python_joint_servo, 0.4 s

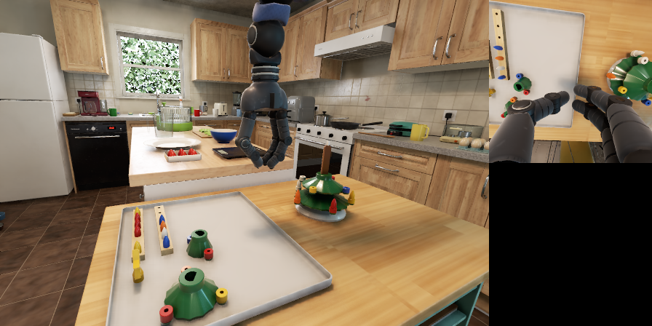R joints 121 29 -122 111 -68 20 -85, 719 -138 184, -1 -3 -100, -30 -95 3, 5, tips 0 -13 173, 15 15 176, -15 14 176. Torso joints 662. Base. Camera 370 261 318, 69 -67 -26, -69 -72 3
arm.servo_j([2.114, 0.500, -2.134, 1.930, -1.181, 0.343, -1.484])
arm.gripper.move(0.005)
arm.move_thumb(0.000, -0.013, 0.173)
arm.move_index(0.015, 0.015, 0.176)
arm.move_middle(-0.015, 0.014, 0.176)
torso.move(0.662)
base.move(0.000, 0.000, 0.000)

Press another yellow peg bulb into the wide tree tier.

arm.servo_j([2.035, 0.346, -2.093, 1.826, -1.151, 0.323, -1.432])
arm.gripper.move(0.018)
arm.move_thumb(0.000, -0.021, 0.177)
arm.move_index(0.015, 0.020, 0.178)
arm.move_middle(-0.015, 0.019, 0.178)
torso.move(0.663)
